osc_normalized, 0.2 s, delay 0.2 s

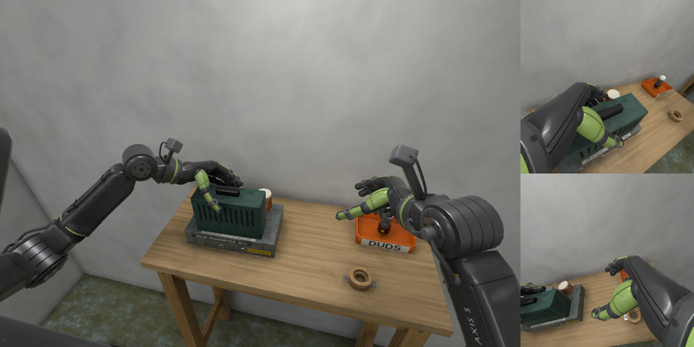R 481 -297 1072, 31 70 -64, 91 -42 -1, 80, tips 15 -1 125, 24 95 126, 7 94 126, -10 40 66, -22 39 60. L 543 -6 990, -11 -68 -72, -99 17 -2, 87, tips 15 5 124, 21 -98 126, 4 -97 125, -13 -98 122, -28 -97 106. Base. Camera 31 -229 1443, 79 21 -58, 24 -97 -3

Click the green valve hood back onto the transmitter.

[0.000, 0.000, 0.000, 0.000, 0.000, 0.000, -0.67, 0.000, 0.000, 0.000, 0.000, 0.000, 0.000, 0.000, 0.000, 0.000, 0.000, 0.000, 0.000, 0.000, 0.000, 0.000, -0.031, 0.054, 0.151, -0.007, 0.005, 0.056, -0.92, 0.000, 0.000, 0.000, 0.000, 0.000, 0.000, 0.000, 0.000, 0.000, 0.000, 0.000, 0.000, 0.000, 0.000, 0.000, 0.000, 0.000, 0.000]
